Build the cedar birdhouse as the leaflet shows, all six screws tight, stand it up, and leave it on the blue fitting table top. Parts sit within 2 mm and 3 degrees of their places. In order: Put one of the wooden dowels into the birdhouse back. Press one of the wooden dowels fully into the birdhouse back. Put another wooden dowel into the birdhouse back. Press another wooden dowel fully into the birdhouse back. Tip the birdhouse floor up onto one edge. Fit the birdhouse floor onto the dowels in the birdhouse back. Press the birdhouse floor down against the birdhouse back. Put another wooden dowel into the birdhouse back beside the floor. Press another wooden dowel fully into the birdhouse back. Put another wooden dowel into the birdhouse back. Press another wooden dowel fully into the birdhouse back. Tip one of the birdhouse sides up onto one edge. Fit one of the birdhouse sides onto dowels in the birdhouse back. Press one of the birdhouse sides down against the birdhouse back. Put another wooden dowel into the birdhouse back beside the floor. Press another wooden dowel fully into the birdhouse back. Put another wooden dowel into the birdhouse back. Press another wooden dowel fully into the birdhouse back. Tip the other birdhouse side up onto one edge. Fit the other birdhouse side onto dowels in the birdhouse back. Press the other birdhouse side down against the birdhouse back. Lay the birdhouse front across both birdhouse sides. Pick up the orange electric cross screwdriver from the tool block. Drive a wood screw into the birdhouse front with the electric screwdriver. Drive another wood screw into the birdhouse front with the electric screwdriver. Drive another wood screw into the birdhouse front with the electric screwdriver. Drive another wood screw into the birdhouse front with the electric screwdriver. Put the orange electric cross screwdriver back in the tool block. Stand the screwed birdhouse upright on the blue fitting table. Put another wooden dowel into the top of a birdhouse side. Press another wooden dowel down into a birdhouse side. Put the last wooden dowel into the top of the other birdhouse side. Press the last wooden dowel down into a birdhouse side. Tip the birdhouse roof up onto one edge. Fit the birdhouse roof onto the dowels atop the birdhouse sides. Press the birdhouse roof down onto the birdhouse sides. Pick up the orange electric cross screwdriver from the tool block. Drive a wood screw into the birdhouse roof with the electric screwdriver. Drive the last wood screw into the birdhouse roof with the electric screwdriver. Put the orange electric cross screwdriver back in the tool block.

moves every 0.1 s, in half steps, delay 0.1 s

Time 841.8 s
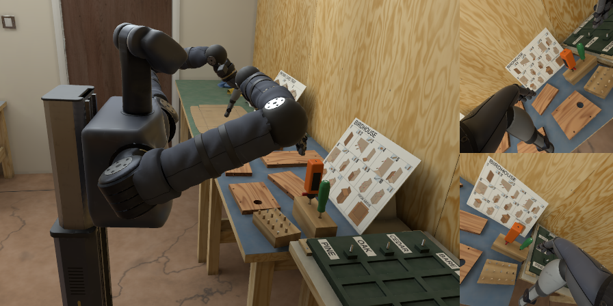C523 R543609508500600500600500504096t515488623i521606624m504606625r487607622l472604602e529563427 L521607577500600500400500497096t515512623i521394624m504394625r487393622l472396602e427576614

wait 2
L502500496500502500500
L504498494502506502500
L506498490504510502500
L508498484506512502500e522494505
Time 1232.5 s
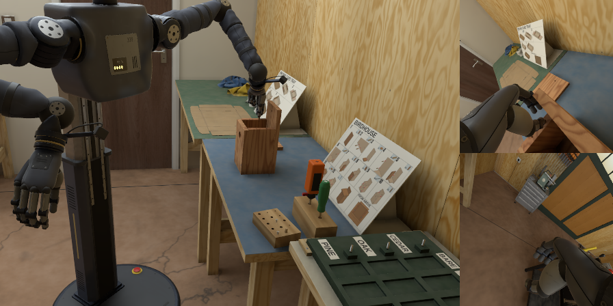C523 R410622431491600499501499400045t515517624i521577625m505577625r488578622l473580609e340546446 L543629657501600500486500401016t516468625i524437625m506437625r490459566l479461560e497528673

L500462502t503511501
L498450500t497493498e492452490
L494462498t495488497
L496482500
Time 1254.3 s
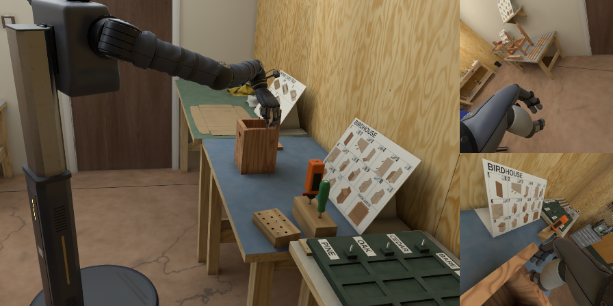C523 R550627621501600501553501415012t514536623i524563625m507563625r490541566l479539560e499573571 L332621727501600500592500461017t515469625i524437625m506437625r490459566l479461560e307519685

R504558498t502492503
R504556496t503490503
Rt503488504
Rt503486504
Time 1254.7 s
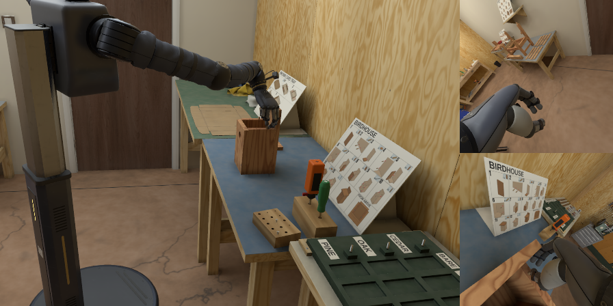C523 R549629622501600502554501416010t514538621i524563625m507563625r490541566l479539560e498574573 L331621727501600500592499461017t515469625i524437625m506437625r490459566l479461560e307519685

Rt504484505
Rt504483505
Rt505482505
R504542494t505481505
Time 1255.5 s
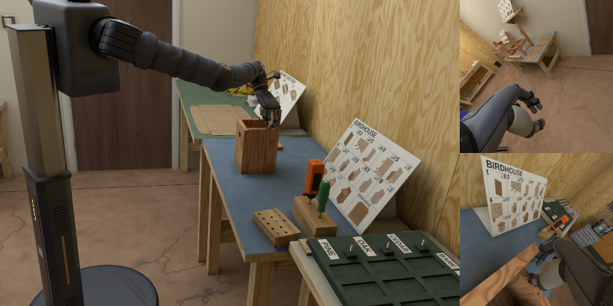C523 R550629620500600501553501415026t518522627i524563625m507563625r490541566l479539560e499574571 L333621727500600500592500461017t515469625i524437625m506437625r490459566l479461560e307519685

R498450498t497508498
R494462496t496513497
Rt497512497
hold
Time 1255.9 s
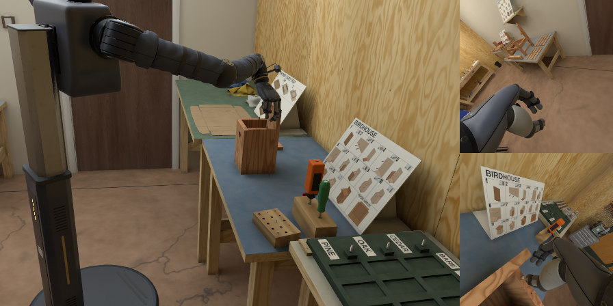C523 R550620620500600500553500415021t516527625i524563625m507563625r490541566l479539560e501571569 L332621728500600500592500461017t515469625i524437625m506437625r490459566l479461560e307518685

hold
hold
hold
hold
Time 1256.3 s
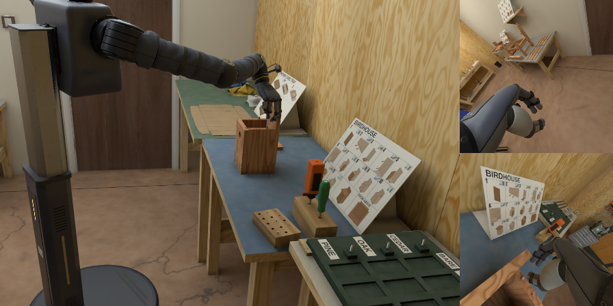C523 R550621620500600500553500415018t516530624i524563625m507563625r490541566l479539560e501570569 L333621728500600500592500461017t515469625i524437625m506437625r490459566l479461560e307518685

R498498500
hold
R500500500
hold
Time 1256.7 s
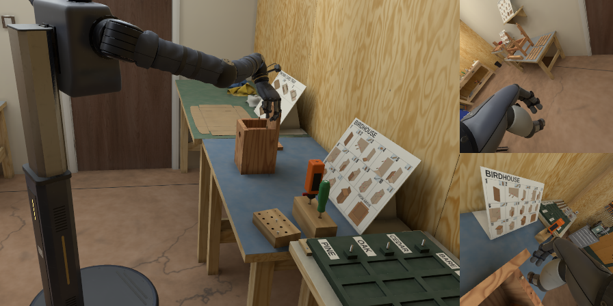C523 R550621620500600500553500415018t516530624i524563625m507563625r490541566l479539560e501570569 L333621728500600500592500461017t515469625i524437625m506437625r490459566l479461560e307518685

hold
R498488500
R500474500
R500458500
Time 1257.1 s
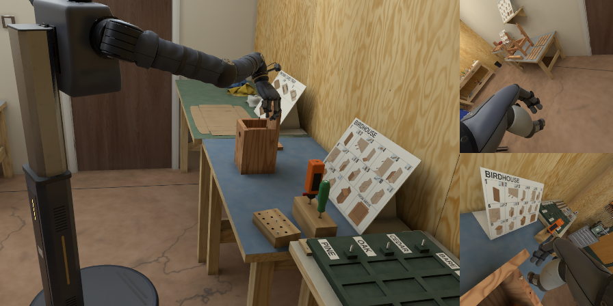C523 R550619620500600500553500415018t516530624i524563625m507563625r490541566l479539560e501570569 L333621728500600500592500461017t515469625i524437625m506437625r490459566l479461560e307518685

R500452500
R500454500e510468496
R500466498e512464494
R500482498e508476496
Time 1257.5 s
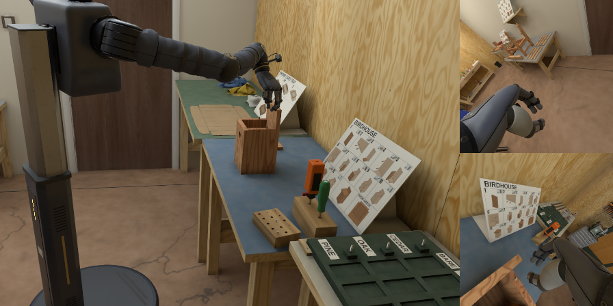C523 R550610620500600500553500415018t516530624i524563625m507563625r490541566l479539560e502566569 L333621728500600500592500461017t515469625i524437625m506437625r490459566l479461560e307518685

hold
R500500500
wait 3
R500500500
R502500500
hold
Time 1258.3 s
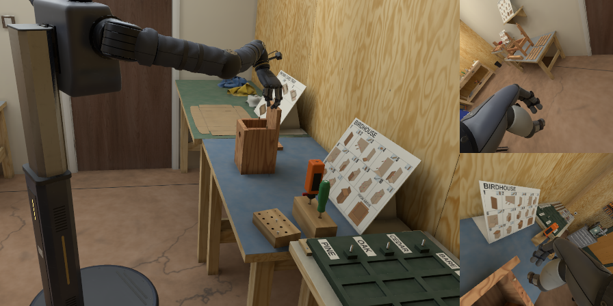C523 R550608620500600500553500415018t516530624i524563625m507563625r490541566l479539560e503563568 L333621728500600500592500461017t515469625i524437625m506437625r490459566l479461560e307518685

hold
hold
B500500504
B500500514
B500500529
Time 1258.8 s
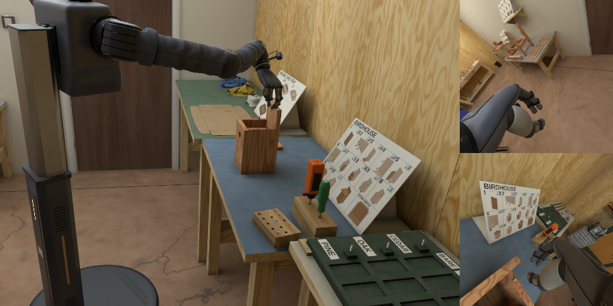C523 R550608620500600500554500416018t516530624i524563625m507563625r490541566l479539560e503562569 L332621728500600500592500462017t515469625i524437625m506437625r490459566l479461560e307518685

R498500504 L496502500 B500500545
R496498506 L494502500 B500500557
R494498506 B500500566
L496500500 B500500571
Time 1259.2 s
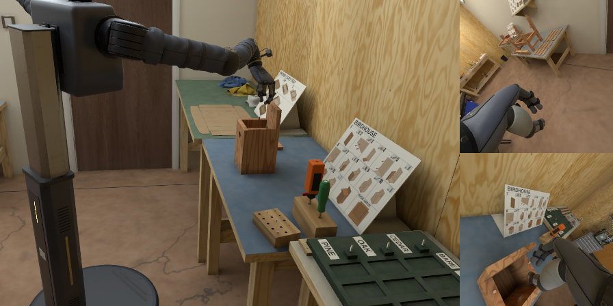C523 R543609641500600500563500423018t516530624i524563625m507563625r490541566l479539560e502562584 L314621721500600500596500473017t515469625i524437625m506437625r490459566l479461560e293518676

B500500574
B500500572
B500500567
B500500558
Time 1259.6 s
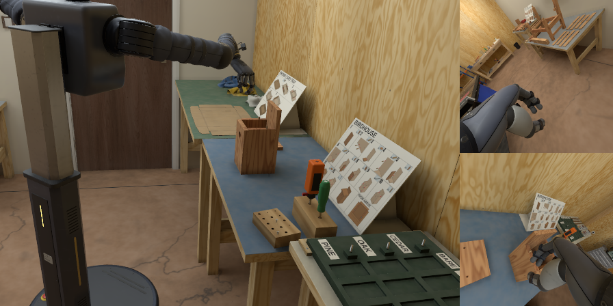C523 R523608674500600500578500438018t516530624i524563625m507563625r490541566l479539560e496562610 L283621704500600500600500494017t515469625i524437625m506437625r490459566l479461560e273518655

B500500546
R504500498 B500500532
L504498500 B500500517
R506500496 L508498502 B502500503
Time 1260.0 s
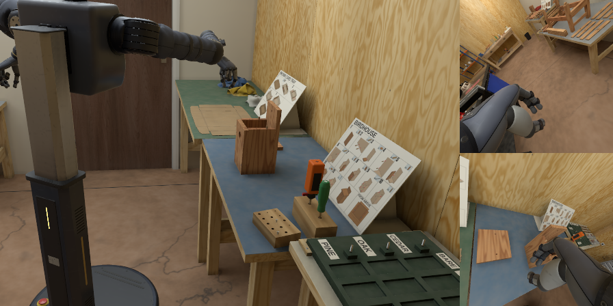C523 R507608694500600500586500449018t516530624i524563625m507563625r490541566l479539560e489562626 L264621689500600500600500508017t515469625i524437625m506437625r490459566l479461560e262518639

L506498502 B510500492
B521500483
R504506506 B532499474
R506508508 L506504510 B542499466
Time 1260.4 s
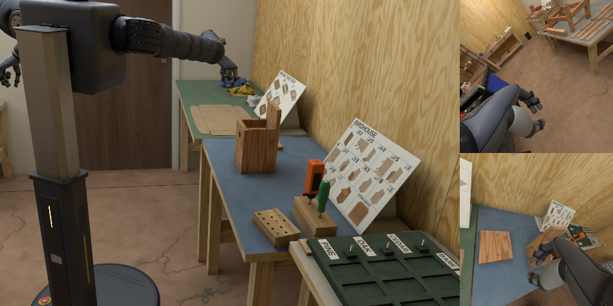C523 R510607695500600501586500449018t516530624i524563625m507563625r490541566l479539560e492562629 L267620693500600501600500507017t515469625i524437625m506437625r490459566l479461560e264518644

B550498461
R506504502 L506500504 B557498457
B563497453
B567497451
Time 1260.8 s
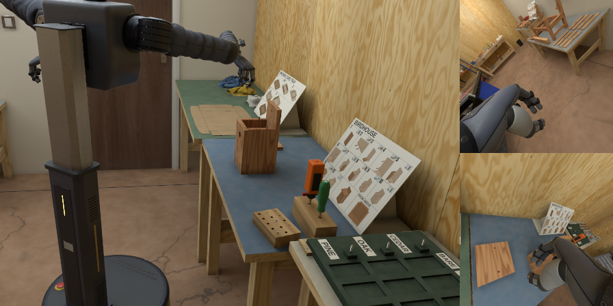C523 R532608699500600500579500439018t516530624i524563625m507563625r490541566l479539560e506563634 L291621724500600500600500496017t515469625i524437625m506437625r490459566l479461560e281519675

B569497449
B569497449
B568497449
B565497451
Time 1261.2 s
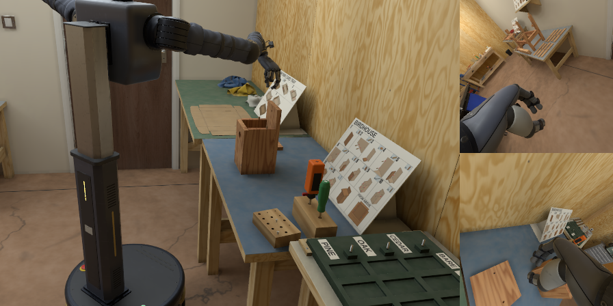C523 R562608701500600500570500428018t516530624i524563625m507563625r490541566l479539560e527563640 L327621762500600500598500481017t515469625i524437625m506437625r490459566l479461560e311519715

B559497456
B553498461
B545498468
B536499474
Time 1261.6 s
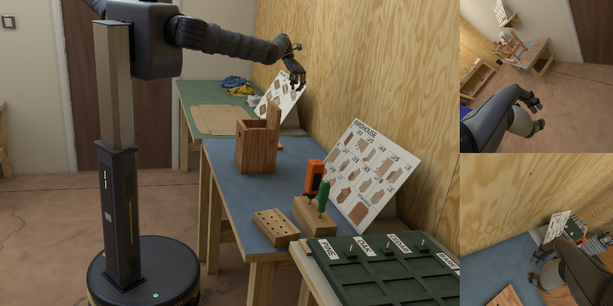C523 R590609698500600500559500419018t516530624i524563625m507563625r490541566l479539560e546563643 L365621790500600500595500468017t515469625i524437625m506437625r490459566l479461560e342519746

B525499481
R494496500 L492498496 B515499490
hold
hold
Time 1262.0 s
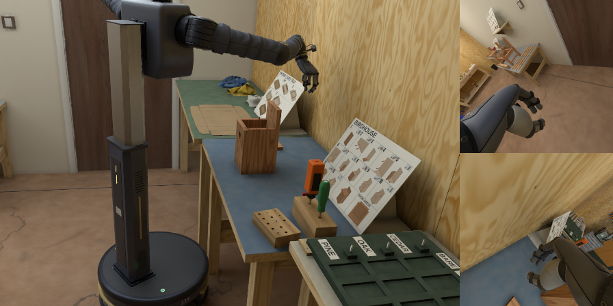C523 R602609696500600500554500416018t516530624i524563625m507563625r490541566l479539560e555563643 L384621801500600500593500462017t515469625i524437625m506437625r490459566l479461560e357519758

hold
R498498498
hold
hold
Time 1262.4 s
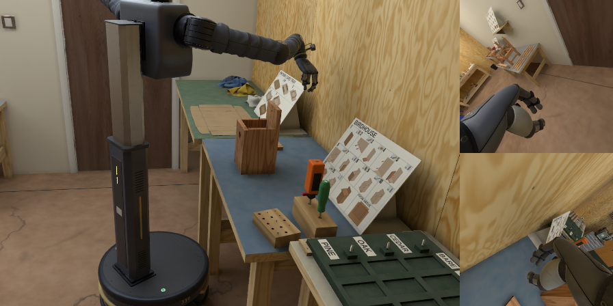C523 R601608696500600500554500416018t516530624i524563625m507563625r490541566l479539560e555562644 L382621801500600500593500463017t515469625i524437625m506437625r490459566l479461560e357519758

hold
hold
hold
hold
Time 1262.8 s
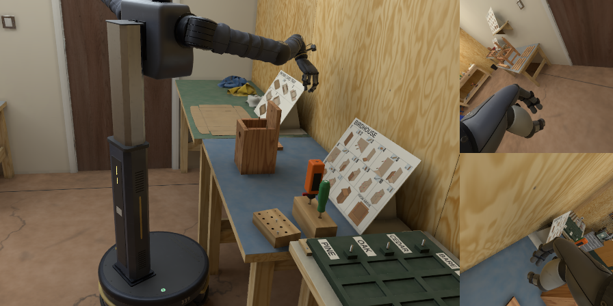C523 R601608696500600500554500416018t516530624i524563625m507563625r490541566l479539560e555563644 L383621801500600500593500463017t515469625i524437625m506437625r490459566l479461560e357519758

B500500500
Lt509496500i501491501m500497501
Lt535481493i502470500m500483505r500502510l500500502
Lt548463479i503438486m500452503r497482543l498496524
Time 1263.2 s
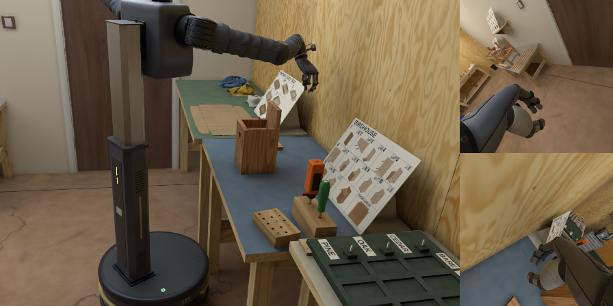C523 R601608696500600500554500416018t516530624i524563625m507563625r490541566l479539560e555563644 L383621801500600500593500463017t517469625i524435626m506437625r490459566l479461560e357519758

Lt540449464i501436476m499426486r493432551l489468544
Lt508444456i500455476m498432474r492400521l484429531
Lt492459466i499482486m498458475r495419492l485426505
Lt491481484i500493493m499489491l489453486
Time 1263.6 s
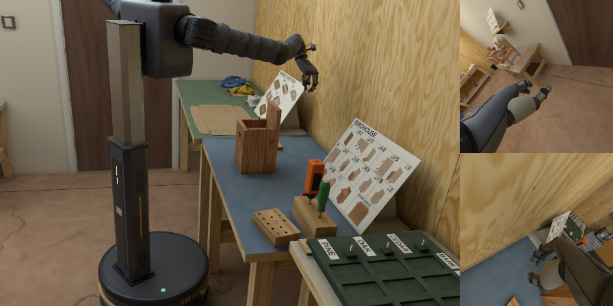C523 R601608696500600500554500416018t516530624i524563625m507563625r490541566l479539560e555563644 L382621801500600500593500463037t569417591i526366606m505364617r484399621l473429604e357519758

Lt494496498i498504504m500504503r500490492
Lt498511509i492530521m499532517r501511508l498497498
Lt492525513i491564528m499580509r503557516l503529513
Lt482538510i494575518m501595471r506592490l512568502
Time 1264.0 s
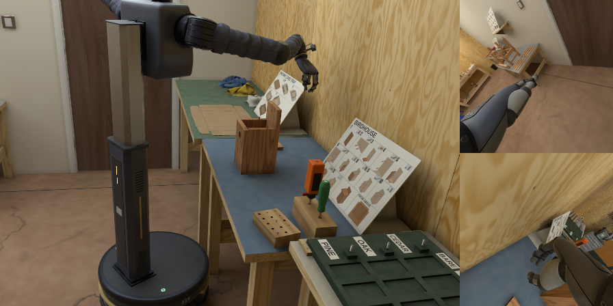C523 R601608696500600500554500416018t516530624i524563625m507563625r490541566l479539560e555563644 L383621801500600500593500463020t557399578i523368609m504361614r482363605l461382590e357519758

Lt470545499i498557504m503568452r507581457l515574473
Lt473535493m502525459r501541448l509547457
Lt484521495i500514497r501509470
Lt493506496m500501495r501501493l503500488
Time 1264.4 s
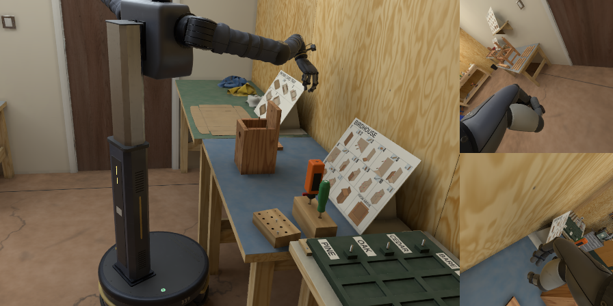C523 R601608696500600500554500416018t516530624i524563625m507563625r490541566l479539560e555563644 L383621801500600500593500463000t530447584i517444627m506456579r489460577l475461573e357519758

Lt497504499r500500497l501499496
Rt509505500i501509501m500503501r500500501 Lt498502499
Rt533519494i502530501m500518505r500499512l500500502 Li500502499r500499498
Rt547537480i503562486m500550502r497515542l498504524
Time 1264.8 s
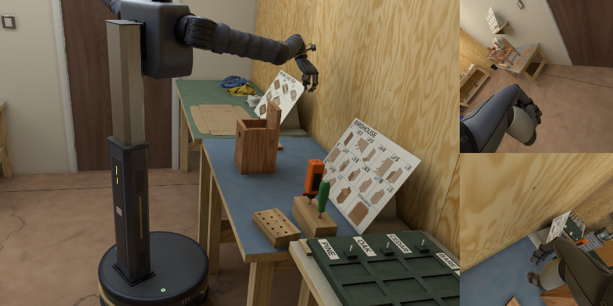C523 R601608696500600500554500416018t517531624i524565626m507564625r490541566l479539560e555563644 L382621801500600500593500463000t522455581i517451625m506457574r490460567l477461560e357519758

Rt540550465i501562477m498575484r493563551l489533544
Rt510555456i500544476m498566474r492597523l485571531 Li500501500
Rt493541466m498538477r494587490l485577502 Li500500501
Rt493519484i500509492m499511491r500537485l489543489 Li500501500
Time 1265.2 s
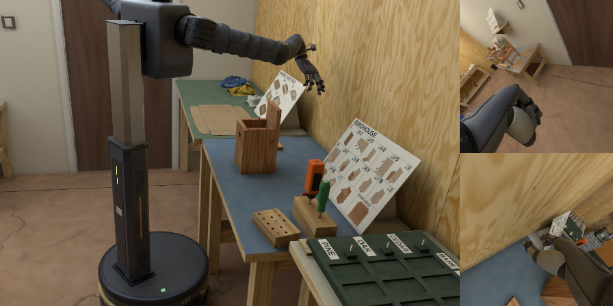C523 R601608696500600500554500416038t568582592i526633607m505637616r484597621l473572604e555563644 L382621801500600500593500463000t521455580i517452624m506457574r490460566l478461560e357519758

Rt494504498i498497504r501509493 Li500501500
Rt497489509i492470521m499472517r502484510l499498501 Li500499500
Rt491475513i491436528m499420511r503440513l503469512 Li500499500
Rt480462509i493420517m501401474r506409484l512433497
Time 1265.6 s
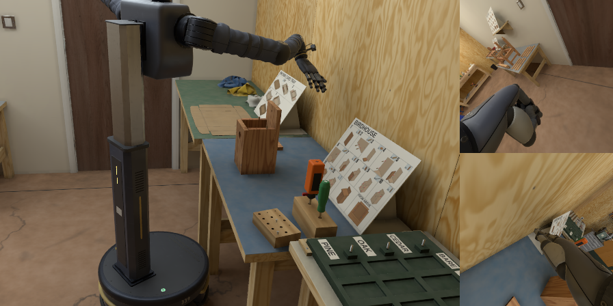C523 R601608696500600500554500416023t557600579i524632609m504643611r483634607l462615593e555563644 L382621801500600500593500463000t521456580i517453624m506457574r490460566l478461560e357519758

Rt469455497i498440502m503429451r506424452l515430471
Rt475466495r504464451l508457457 Li500498501
Rt486481495
Rt493493498m500499496r500500492
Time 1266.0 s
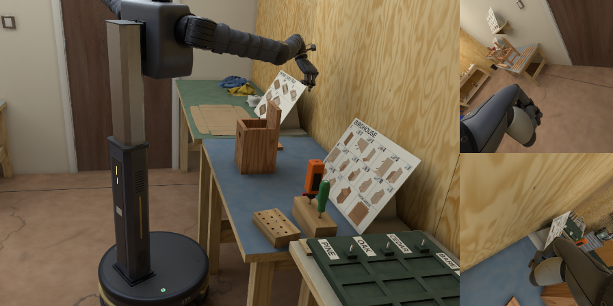C523 R601608696500600500554500416000t531553584i517548625m506544579r490540574l475539572e555563644 L382621801500600500593500463000t521456580i518454624m506457574r490460566l478461560e357519758

Rt495498498l501500496
R496500504500494500500t498499498 L504500496496506500500
R490500512500484500500t499500498 L510500492490512498500
R482500520500476500500t499500498 L516500488486520496500
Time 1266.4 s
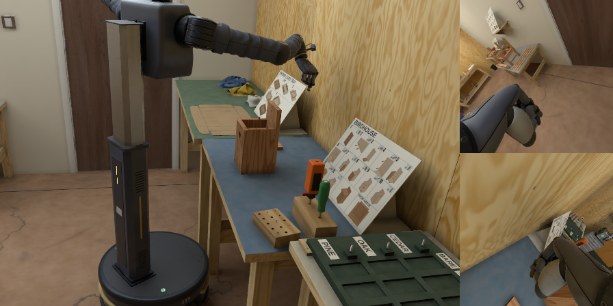C523 R601608696500600500556500417000t524544582i517547624m506543575r490540566l478538560e555563643 L383621801500600499592499461000t521456580i518452625m506457574r490460566l478461560e357519758

R475500527500468500500i500502501 L522500487482526496500
R473500531500464500500t499501499i500502501 L524500485478530495500
R473500531500462500500 L526500483476532495500
R471500531500462500500t498501500 L524500483476532495500
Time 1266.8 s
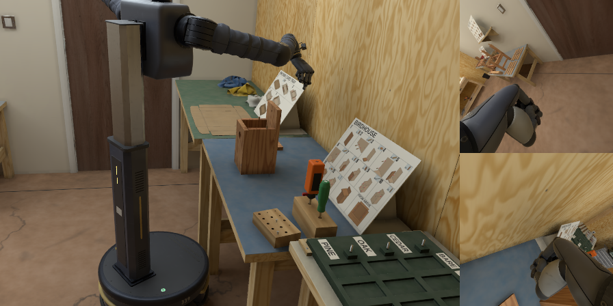C523 R596608702500600500572500431000t523544581i518547624m506543575r490540566l478538559e555564642 L387621798502599486584491446000t521456580i518452625m506457574r490460566l478461560e357517758

R471500531500462500500 L526500483478532495500
R471498531500464500500t499500500 L526500483478532495500
R473500531500464500500e504492494 L526502483478530495500
R473500531502462500500e504496492 L526502485478530495500
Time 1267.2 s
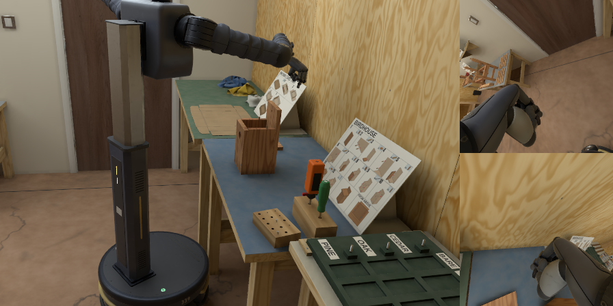C523 R590608708500600499589499453000t521544580i518548625m506543575r490540566l478538559e556564640 L393621793499595469568478430000t521456580i518452625m506457574r490460566l478461560e357517757

R473500531502462500500e504496492 L526502483476532495500
R473510529500466500500e500504496 L526500483476532495500
R477522527500468500500 L526500483478530495500
R479550524500472502500 L528502483478530493500
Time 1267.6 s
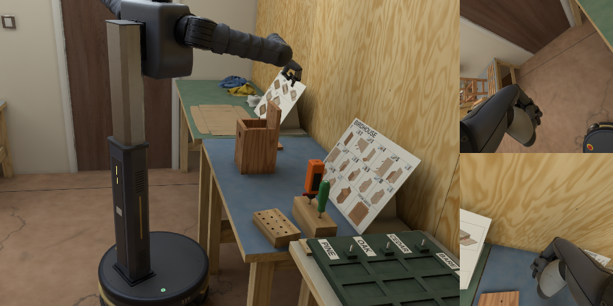C523 R584609715501600500598499479000t521544580i518548625m506543575r490540566l478538559e556564639 L398621789494589455550463422000t521456580i518452625m506457574r490460566l478461560e357520759

R486574518500480500500 L528502481478532493500
R488594514500484500500 L530502481482534494500
R490602512502484500500e486540500 L532502481484534492500
R490606510502486500500 L534500481486534492500
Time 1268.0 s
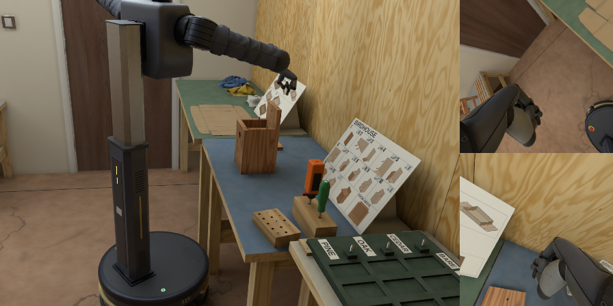C523 R581623719500600499600500495000t521544580i518548625m506543575r490540566l478538559e554570639 L404621785485582444529450419000t521456580i518452625m506457574r490460566l478461560e356526760

R488606510502486500500 L537500479486534490500
R488606512500486500500 L537502479486536490500
R490604512500486500500 L535502479488536490500
R490604512502486498500e472538519 L535502479488534490500
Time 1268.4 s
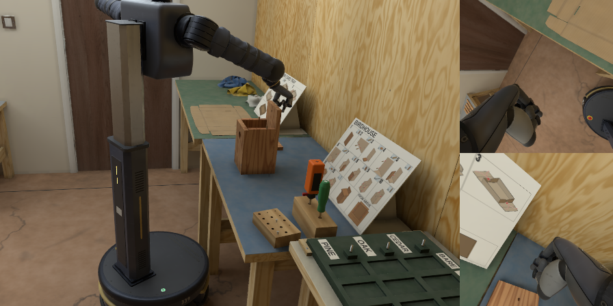C523 R578646722500600500600500506000t521544580i518548625m506543575r490540566l478538559e550580641 L411621781476577441504440420000t521456580i518452625m506457574r490460566l478461560e356533761

R490602512502486498500 L535500479486534490500
R492586510502490500500 L535500479486534490500
R492566506500492500500 L536500481488536490500
R498536504 L537500479488536490500
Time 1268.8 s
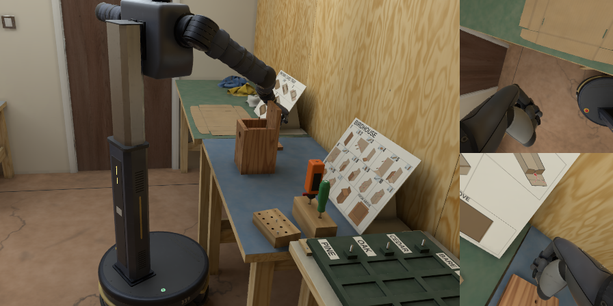C523 R576667724500600500599500516000t521544580i518548625m506543575r490540566l478538559e543588645 L418621776466574442479434428000t521456580i518452625m506457574r490460566l478461560e355546762

R500514502 L537500479486534490500
L535502479486534490500
L535502477486536490500
L537500477488536490500
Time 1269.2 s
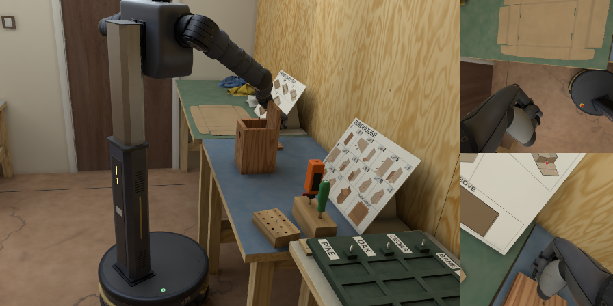C523 R576672725500600500598500518000t521544580i518548625m506543575r490540566l478538559e540590647 L425621772457572445457430443000t521456580i518452625m506457574r490460566l478461560e358563762

L539500477488534490500
L541500477490534490500
L543500477492536488500
L545500475494536486500
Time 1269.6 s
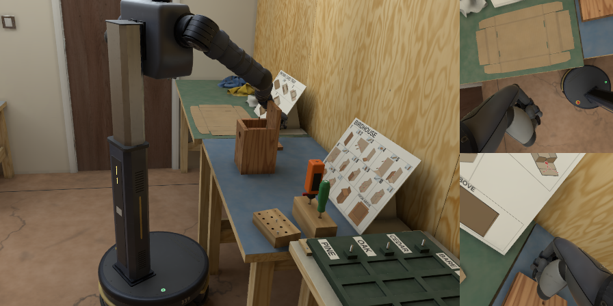C523 R576672725500600500598500518000t521544580i518548625m506543575r490540566l478538559e540590647 L433621768449571452439430462000t521456580i518452625m506457574r490460566l478461560e365573763

L545498475496534484500
L545498475496534484500
L545498475496534484500
L547500475494536484500
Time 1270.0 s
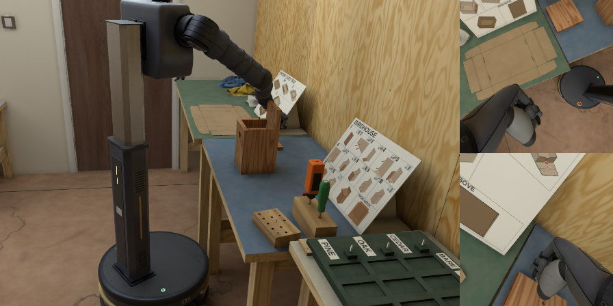C523 R576672725500600500598500518000t521544580i518548625m506543575r490540566l478538559e540590647 L443621763446576463424437482000t521456580i518452625m506457574r490460566l478461560e373580764

L547500475494536484500
L547500475496534484500
L545498477496534484500
L545498477496536484500
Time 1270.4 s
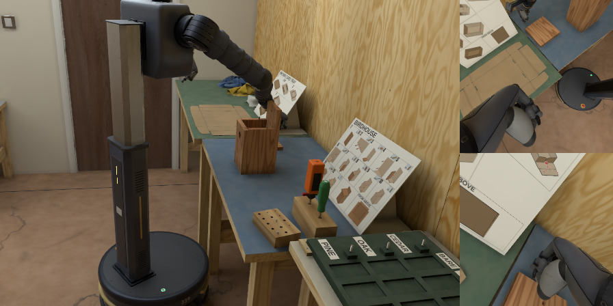C523 R576672725500600500598500518000t521544580i518548625m506543575r490540566l478538559e540590647 L453621758447581475416446505000t521456580i518452625m506457574r490460566l478461560e381586764

L545498477496536484500
L545500475496534484500
L545500475494534484500
L545500475494534486500
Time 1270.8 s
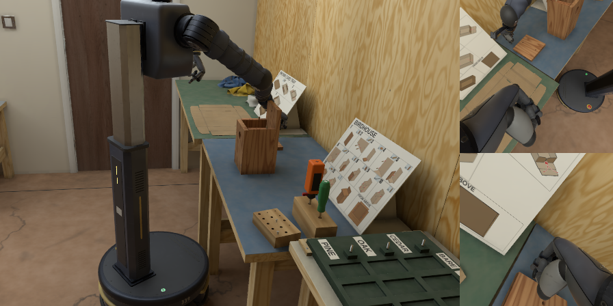C523 R576672725500600500598500518000t521544580i518548625m506543575r490540566l478538559e540590647 L462621754451586486415457529000t521456580i518452625m506457574r490460566l478461560e390590764

L545500477496534484500
L545508475498536484500
L545518471498534482500
L547532467498534482500
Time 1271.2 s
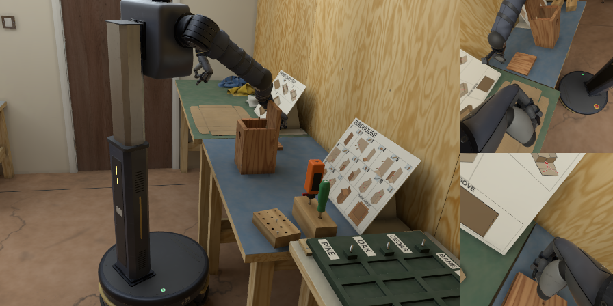C523 R576672725500600500598500518000t521544580i518548625m506543575r490540566l478538559e540590647 L472622749459591496421467552000t521456580i518452625m506457574r490460566l478461560e399593763

L549544465500534480500
L549550465502532480500
L549552465502532480500
L549552465503532478500
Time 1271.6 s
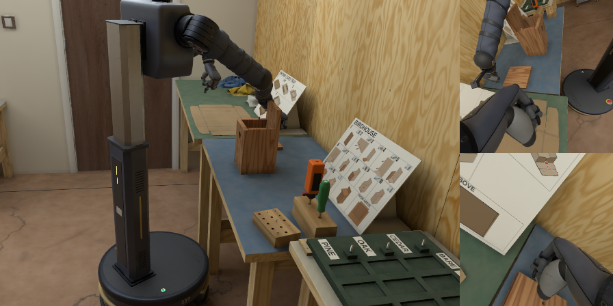C523 R576672725500600500598500518000t521544580i518548625m506543575r490540566l478538559e540590647 L483631742472596505433477570000t521456580i518452625m506457574r490460566l478461560e407598760

L551552463501534478500
L549552463501534478500
L549552465503532478500
L549554465503532478500
